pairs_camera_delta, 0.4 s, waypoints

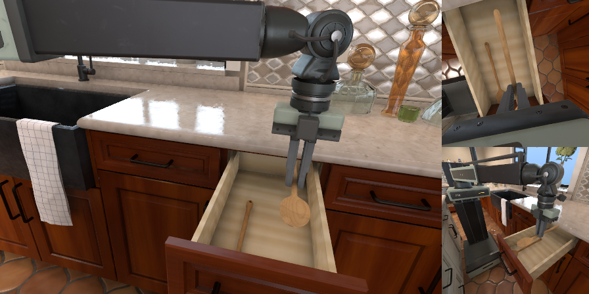R 143 63 500, -4 91 42, 97 14 -20, 10. Camera 1201, 4 -91 -42

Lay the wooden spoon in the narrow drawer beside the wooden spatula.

position x=-3 y=+89 z=+41 rotation rx=-0.1 ry=+0.0 rz=+0.0 grip=-10
